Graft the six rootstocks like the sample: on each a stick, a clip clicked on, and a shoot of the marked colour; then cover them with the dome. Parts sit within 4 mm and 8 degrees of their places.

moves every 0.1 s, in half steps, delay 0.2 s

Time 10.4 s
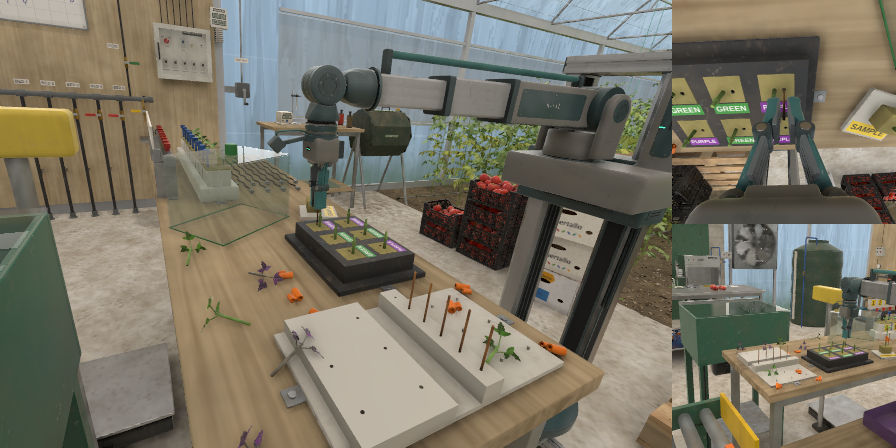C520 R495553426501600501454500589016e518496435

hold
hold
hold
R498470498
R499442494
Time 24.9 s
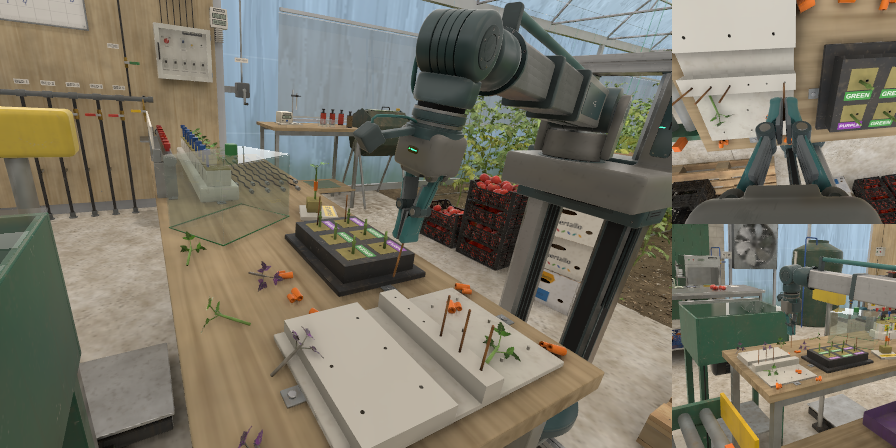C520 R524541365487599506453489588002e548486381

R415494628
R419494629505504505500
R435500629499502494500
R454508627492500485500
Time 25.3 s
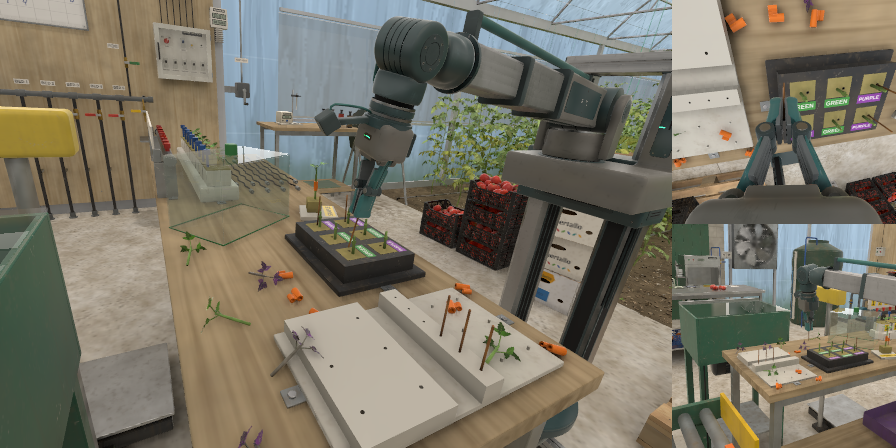C520 R510540385481598510457483588002e539486396

R479518618485498472500
R497526604482496467500
R505522571485496472500
hold
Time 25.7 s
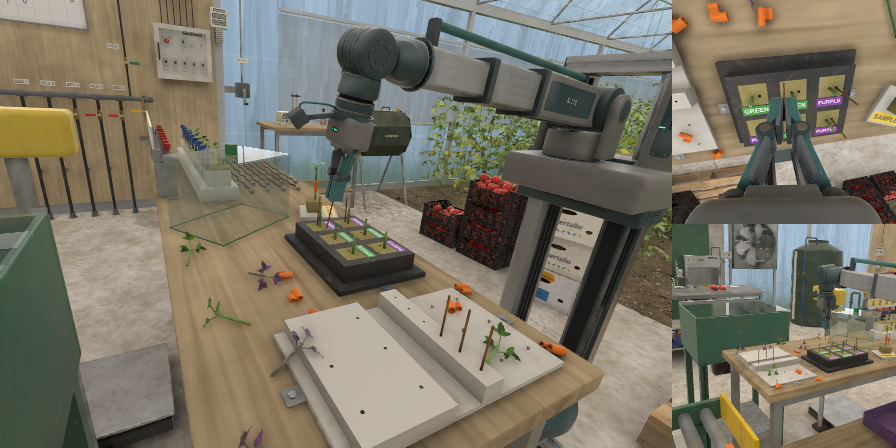C520 R503541404491599506455491589002e529487416

R504506513
hold
hold
hold
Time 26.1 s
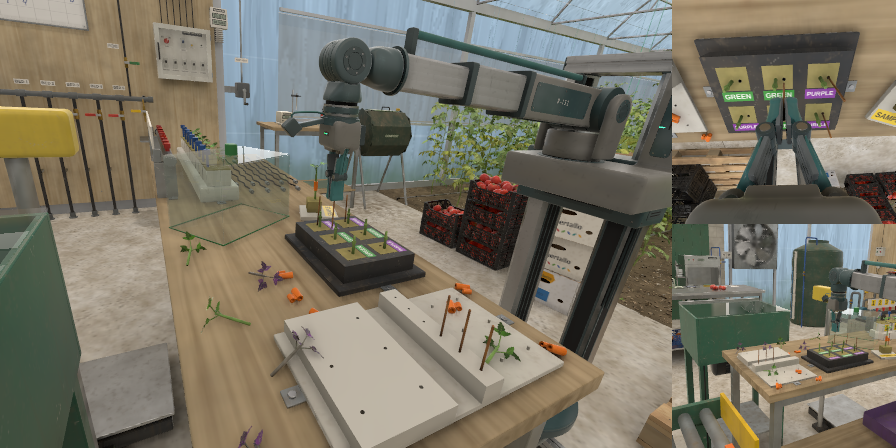C520 R503544411500600501453500589002e526488422

hold
R498504500
R498510500
R498514502
R500514502
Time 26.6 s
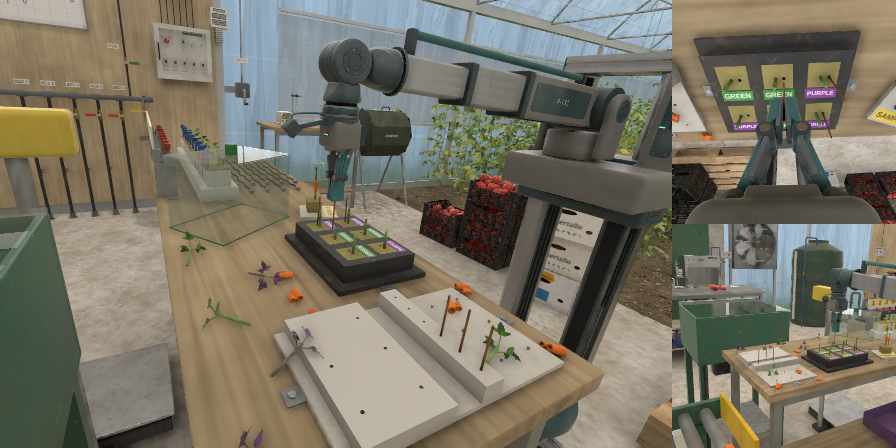C520 R503544411500600501454500589002e525489422

R500514500
R500514500
R500514500
R500514500
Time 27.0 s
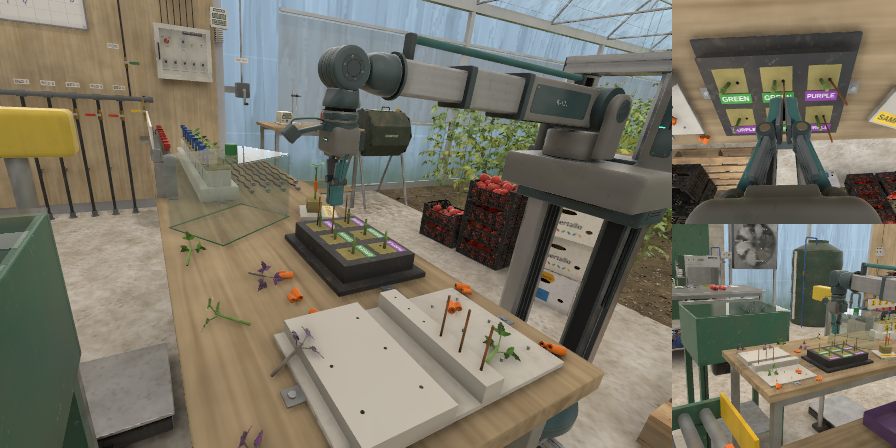C520 R503547411500600501454500589002e525491422

R500514500
R500514500
R500514500
R500514500
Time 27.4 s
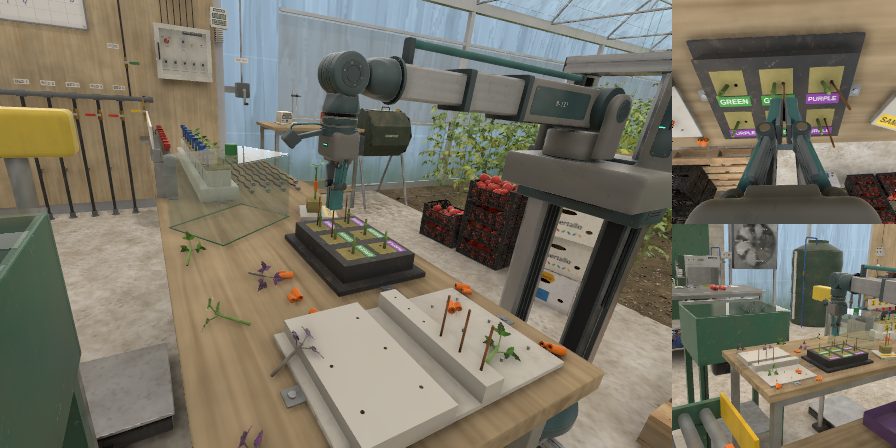C520 R503549411500600501454500589002e525492422

R500514500
R500514500
R500514500
R500514500
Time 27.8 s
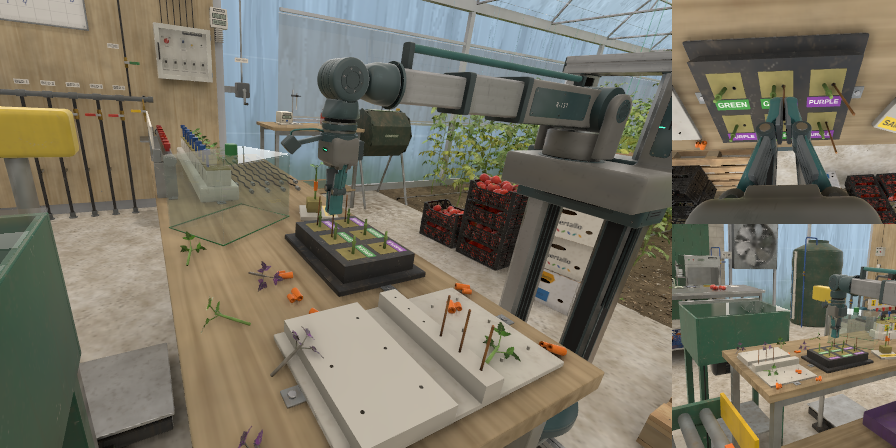C520 R503551411500600501454500589002e525494422

R500510500
hold
hold
hold
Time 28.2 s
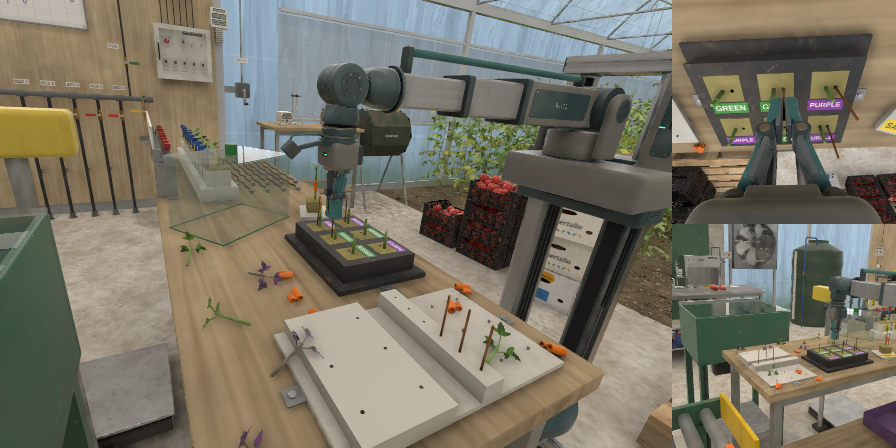C520 R503553411500600501454500589002e525496422

R500500500498500500510
hold
hold
hold
hold
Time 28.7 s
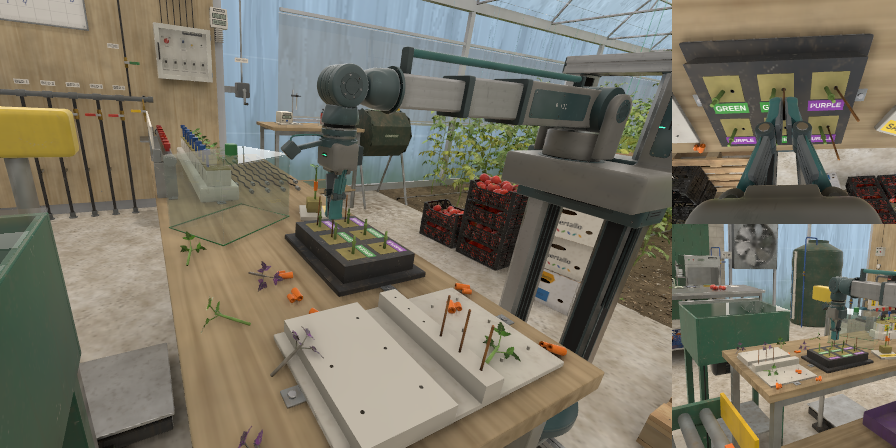C520 R503553411500600500454500589012e525496423

hold
hold
hold
R498468500504502501500
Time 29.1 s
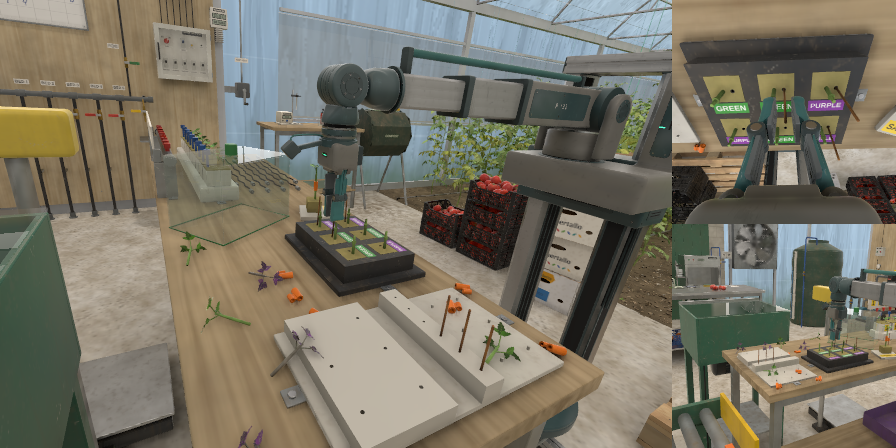C520 R503553411500600500454500589016e525496423

R499436496508502503500
R504416482511502505500
R515418462513502508500
R531436431511502507500
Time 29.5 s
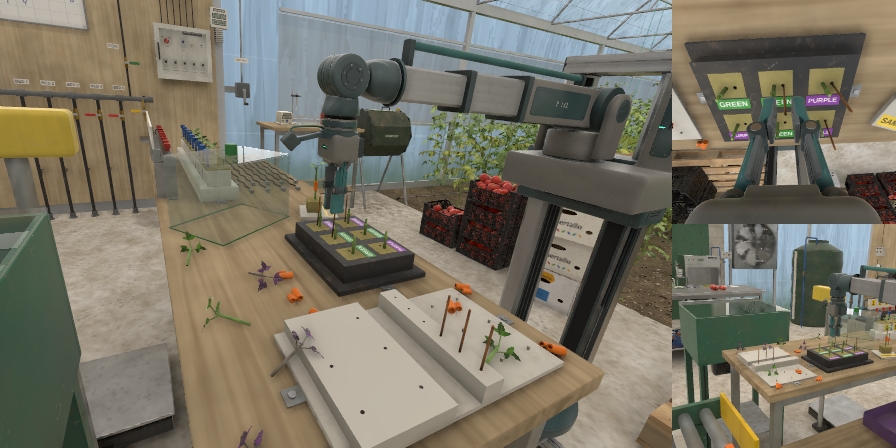C520 R503545410499600503454497589016e526490420

R545458403
R560478377504500501500
R570494362500498498500
R575504350497498496500
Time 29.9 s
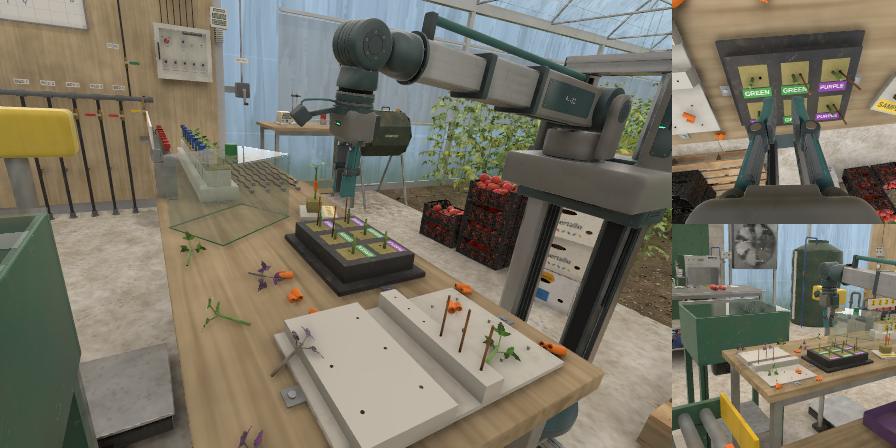C520 R509537397496600508455491589016e533482407

R578508347495496495500
R578510347493496495500
R578510347493496495500
R577518353493498495500
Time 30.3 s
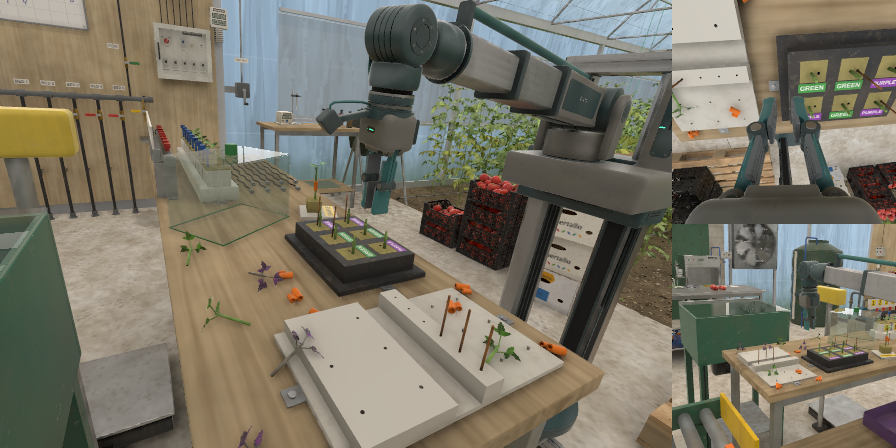C520 R522538374498600506453494588016e542483386

R574528360493500495500
R568544376492502497500
R560556395
R541546431496502499500
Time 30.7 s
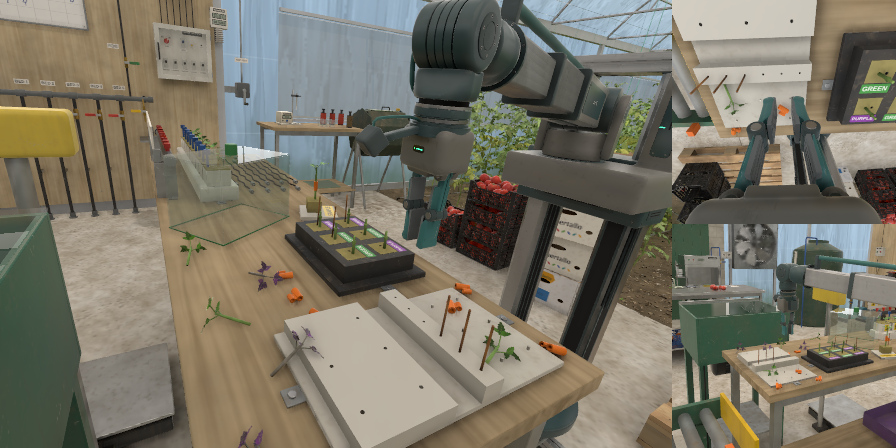C520 R532541353500600503453498588016e549485372

R523528463
R510510487
hold
hold
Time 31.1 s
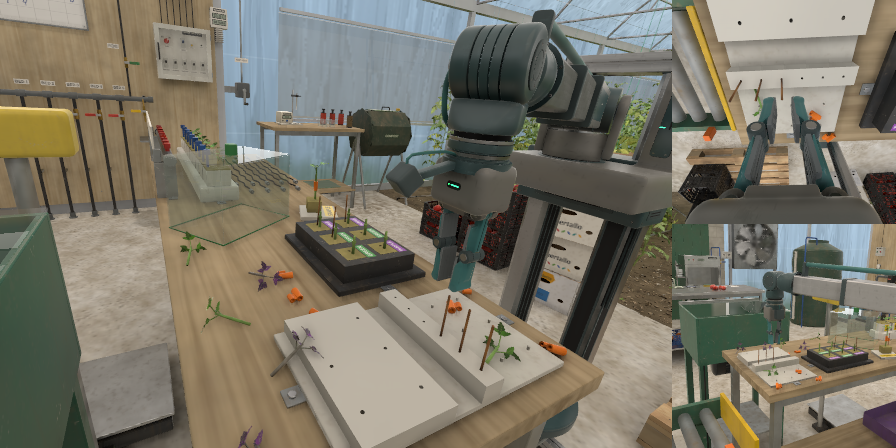C520 R539547342500600501454499589016e555491361

hold
R500518500
R500536500498500502500
R500552500
R500556502
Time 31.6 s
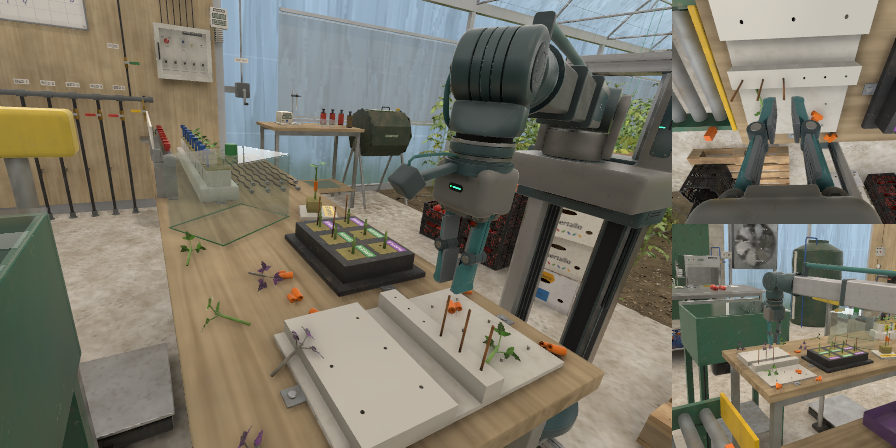C520 R539549342500600501454500589016e555493361

R500540502
hold
R500508500
R500502500500500500484
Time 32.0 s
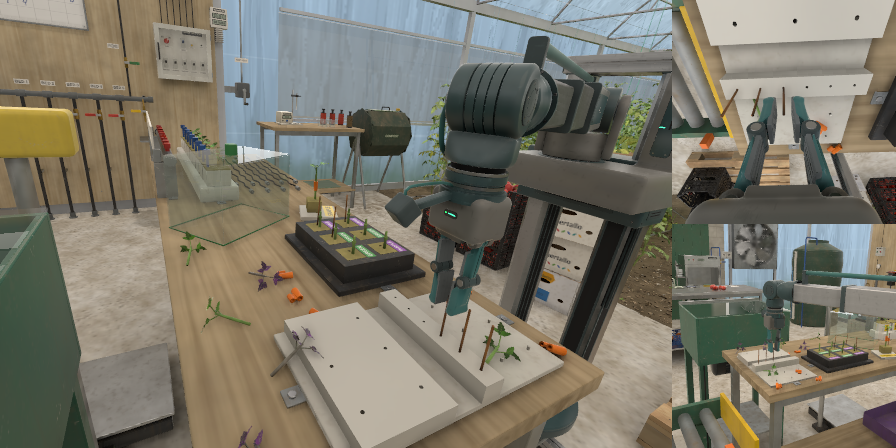C520 R539557342500600500454500589016e556499362

hold
hold
hold
hold
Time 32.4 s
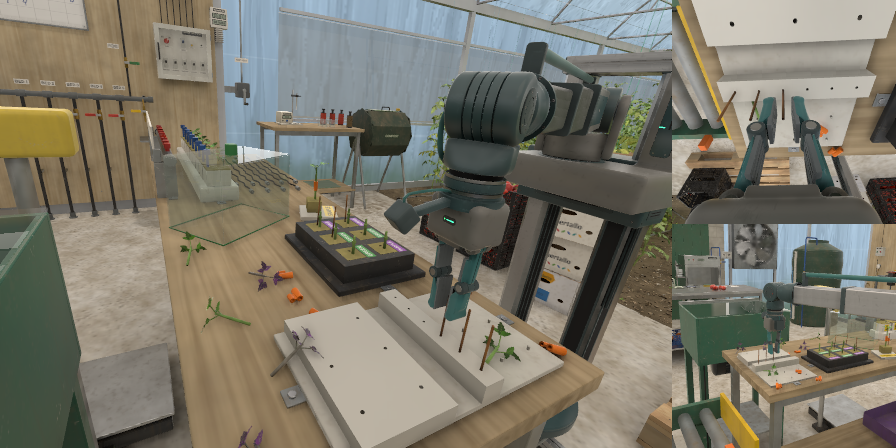C520 R539557342500600500454500589014e556500362

hold
hold
hold
R500472500
R500446500
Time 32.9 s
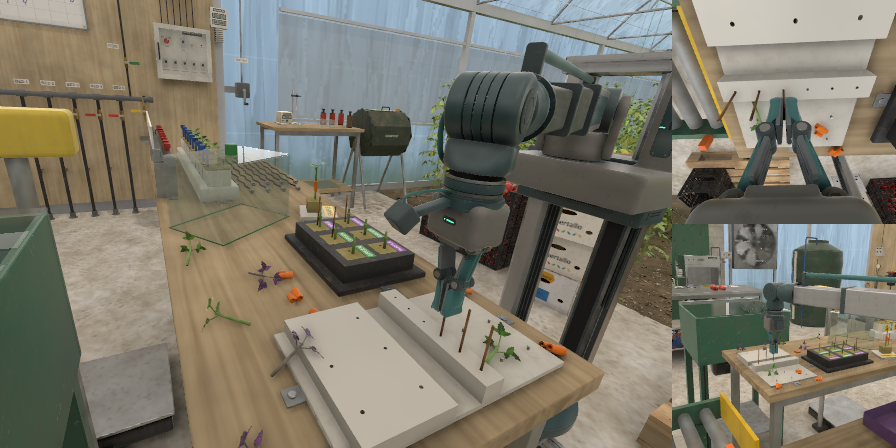C520 R539557342500600500454500589002e556500362

R497426506
R494422513502500502500
R484430534503500504500
R473442557505500507500
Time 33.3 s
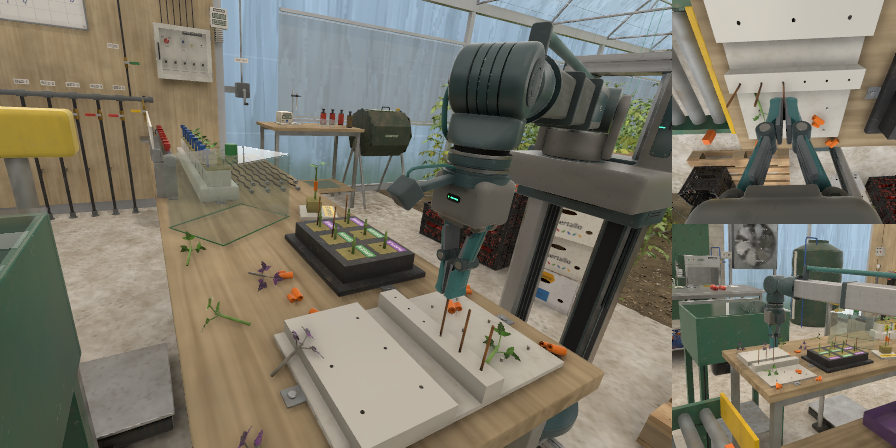C520 R539548343499600500454500589002e555491362

R456456589505500509500
R445470618507500511500
R438482639505500511500
R437488649504500513500
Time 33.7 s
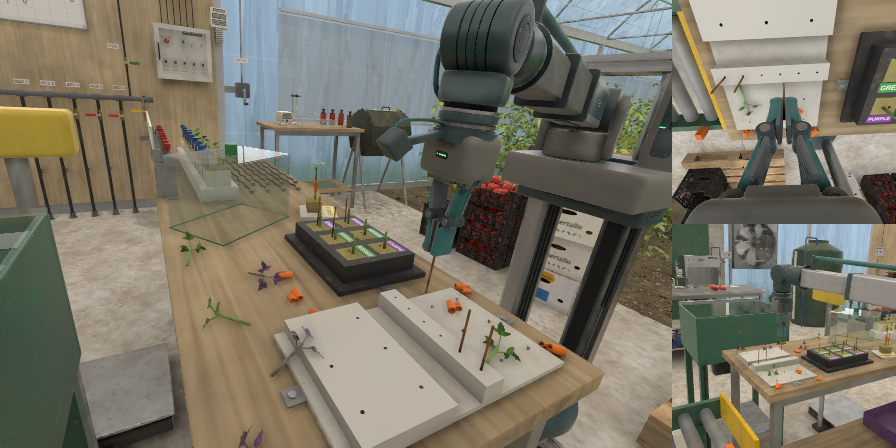C520 R533540355495600502454496589002e553484372

R436492655503500510500
R438494657503500510500
R442496658
R452500657502500502500
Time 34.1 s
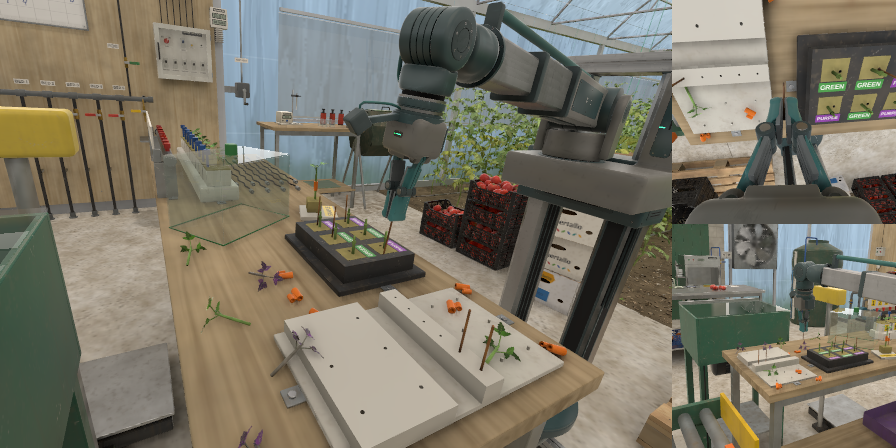C520 R522538379489599504454492588002e548483393

R468508653501500496500
R487516648498500488500
R509528636496500481500
R521536618495500477500
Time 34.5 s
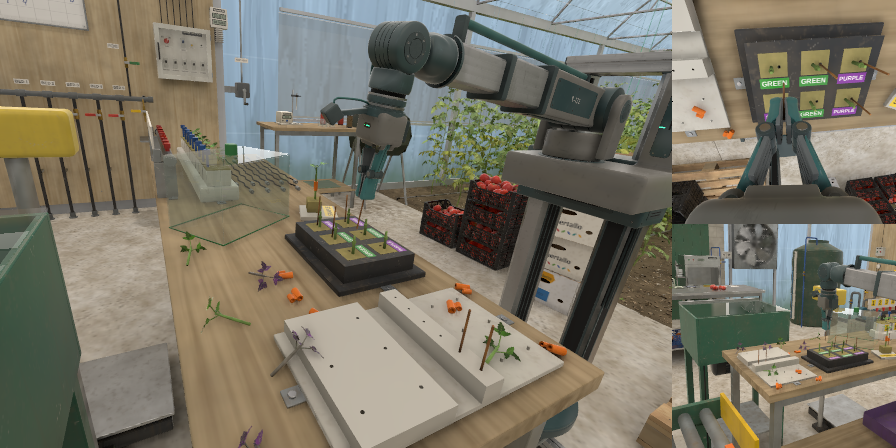C520 R516539403490599503454493588002e543484415

R522530579494500481500
R513518542
R506508517
hold
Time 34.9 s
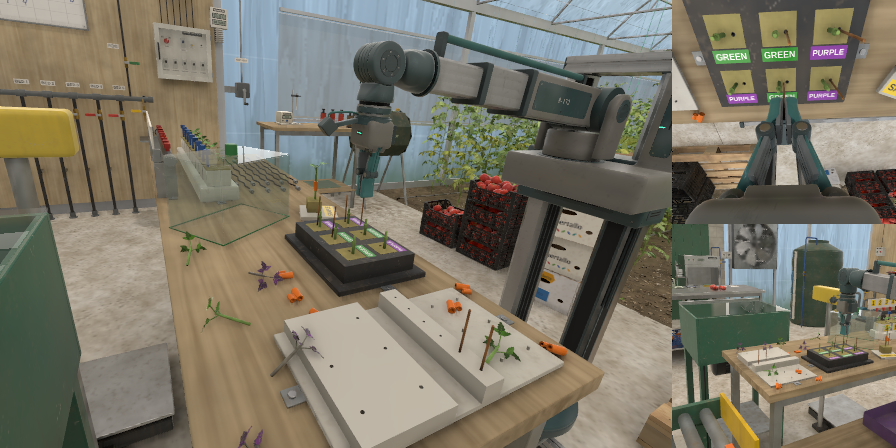C520 R519543419501600500453500588002e541488429

hold
R500500500
hold
R500504500
R500508500502500500500
R500514500
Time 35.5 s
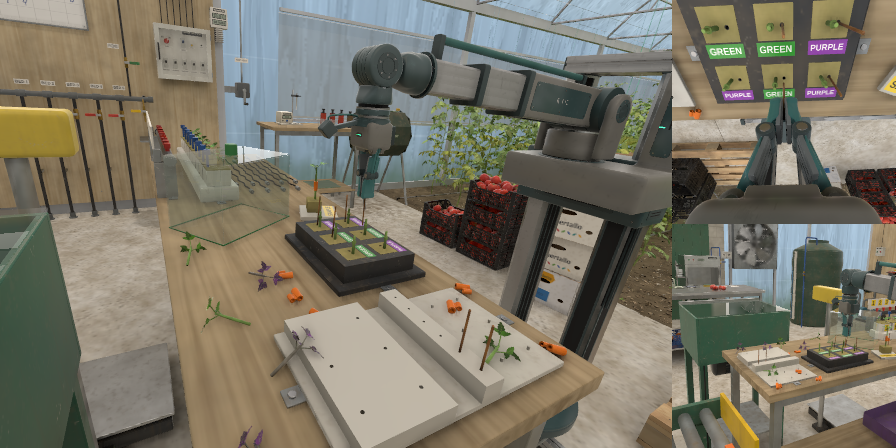C520 R519544419502600500453500588002e540488430

R498514498
R498514500
R498514500
R500514500
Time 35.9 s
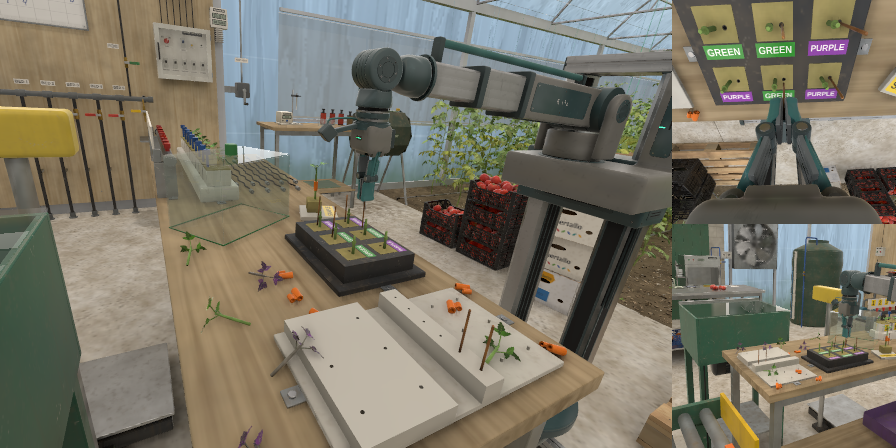C520 R519546419502600501453500588002e540490430

R500514500
R500514500
R500514500
R500514500
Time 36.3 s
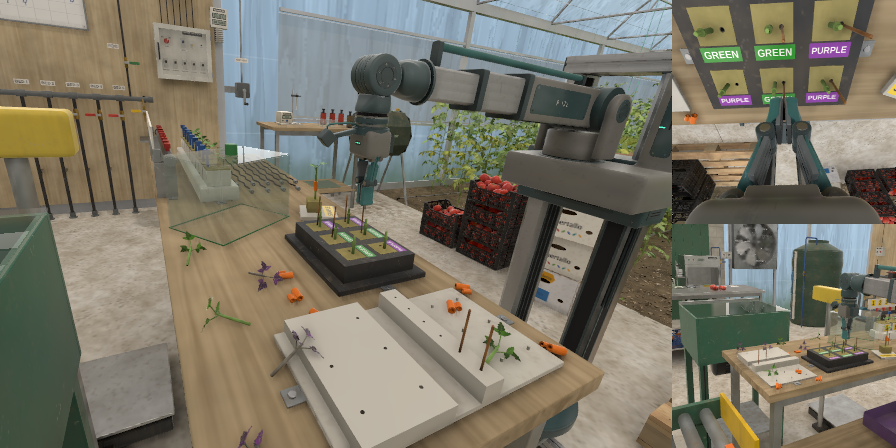C520 R519548419501600501453500588002e540492430

R500514500
R500514500
R500514500
R500514500
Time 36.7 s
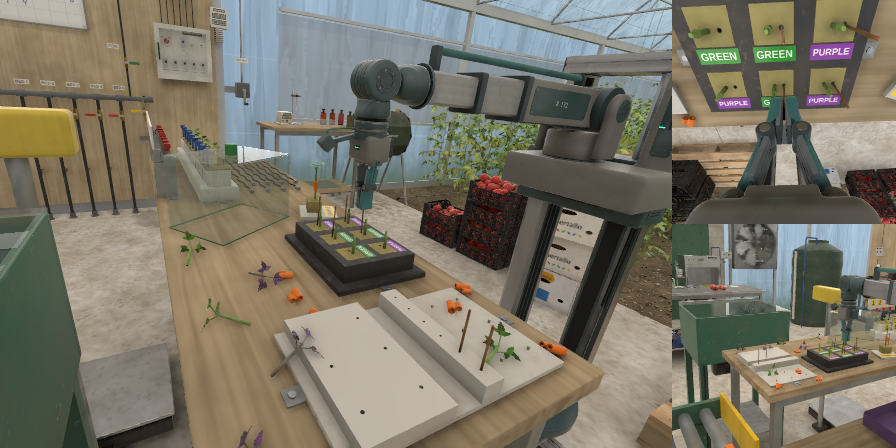C520 R519550419501600501453500588002e540494430

R500514500
hold
R500506500
hold
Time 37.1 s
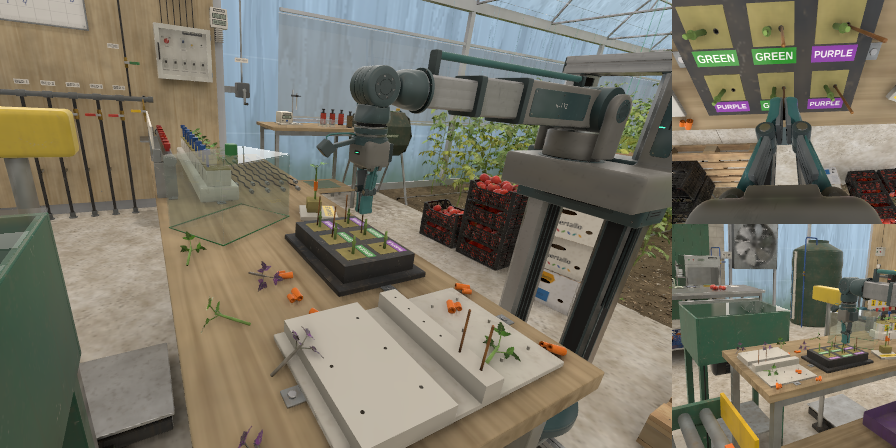C520 R519552419501600501453500588002e540496430

hold
hold
R500500500500500500510
hold
hold
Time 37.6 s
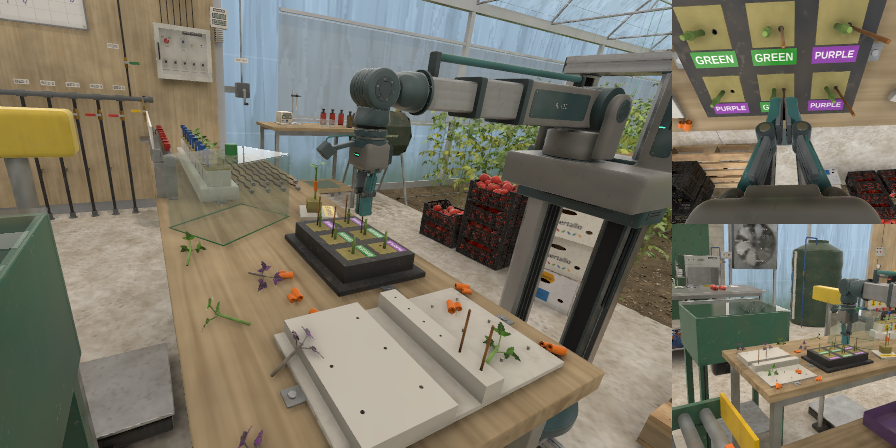C520 R519553419501600501453500588002e540496430

hold
hold
hold
R500470498
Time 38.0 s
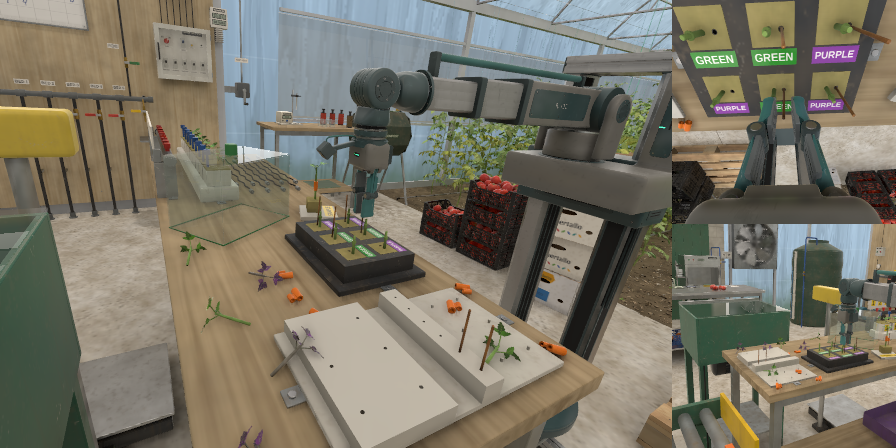C520 R519553419501600501453500588016e540496430

R499440494498500500500
R501420480496500501500
R505420460
R513438431496502499500
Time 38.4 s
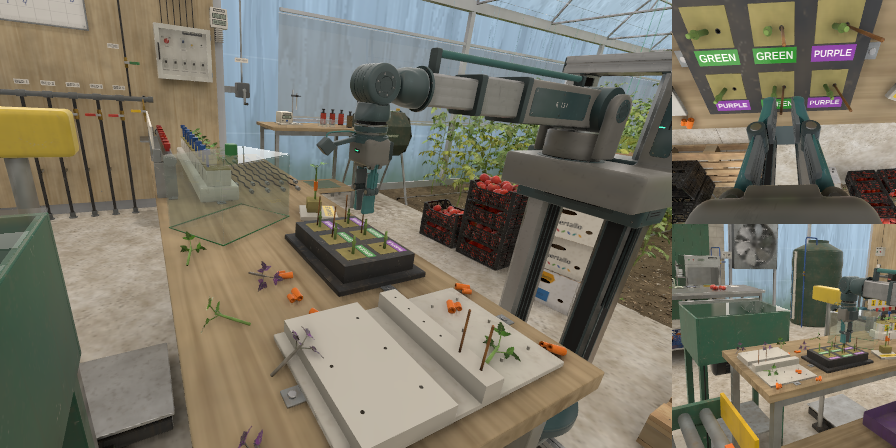C520 R519547419501600501453500588016e540490429

R520458402496502499500
R530482377
R534500359500500500500
R537510349
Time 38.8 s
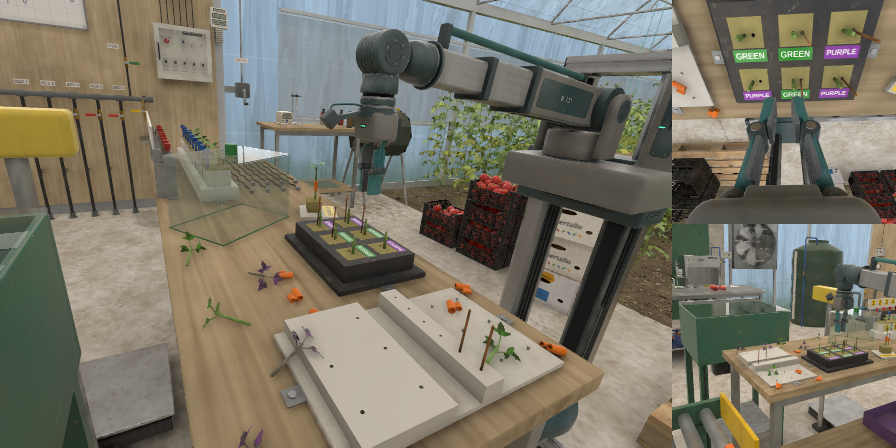C520 R521538407501600499454502589016e542483419

R540514344
R540516344
R542516344500500498500
R544516344
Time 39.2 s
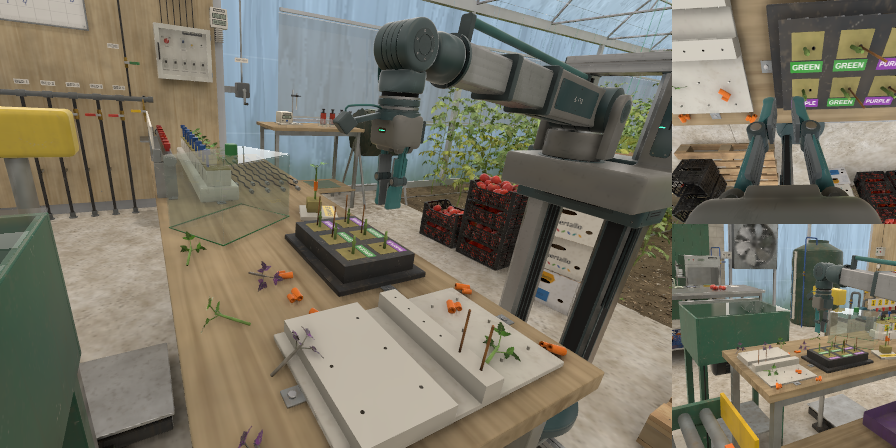C520 R527539384501600499454501589016e547484397

R546518345500500500500
R547520349
R549522355500500502500
R547528367
